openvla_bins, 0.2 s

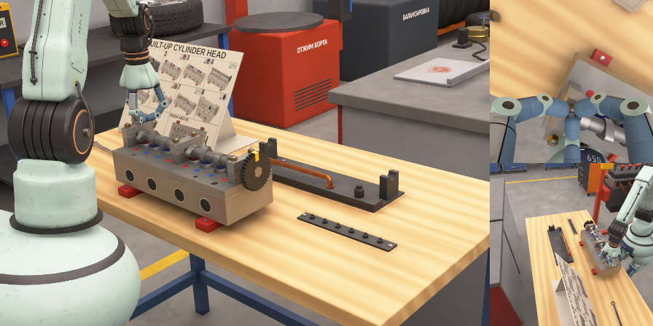R -249 -104 1625, 6 92 38, 68 25 -69, 7, tips 0 -11 132, 10 6 133, -9 7 132. Base. Camera 655, -6 -92 -38

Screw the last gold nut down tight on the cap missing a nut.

128 128 128 129 139 133 31 128 128 128 128 128 128 128 128 128 128 128 128
